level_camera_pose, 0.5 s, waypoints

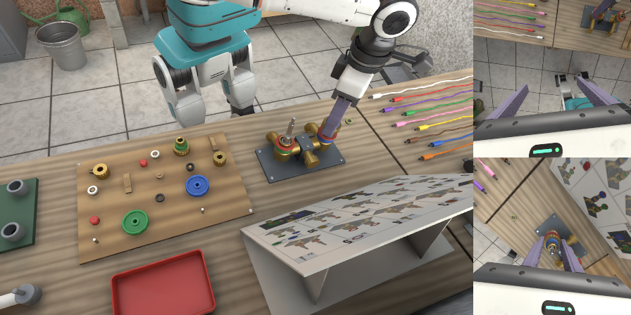R 245 470 418, 0 100 0, -52 0 -85, 42. L 321 251 745, 0 100 0, -82 0 -57, 128. Base. Camera 1429, 5 83 56, 100 -6 0
R561617354500600500448500415042 L580563436500600500418500443128 B500500500

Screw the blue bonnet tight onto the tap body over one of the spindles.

R561620355500600500426500433032
